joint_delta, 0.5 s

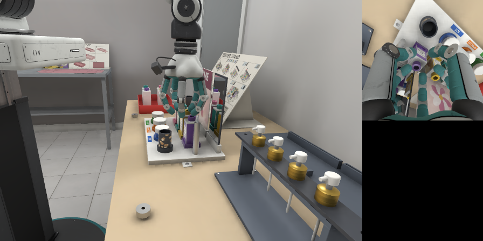R joints 1 32 114 0 34 -88, 539 -9 126, 0 0 -100, 6 100 0, 47, tips 0 -32 147, 30 -10 146, 18 26 146, -19 26 147, -30 -10 147. Torso joints 764. Base. Camera 568 -597 299, -5 94 -33, 100 7 3

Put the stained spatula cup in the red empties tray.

R540506571500421435501t500500500i500500500m500501500r500501500l499500500 B500500500
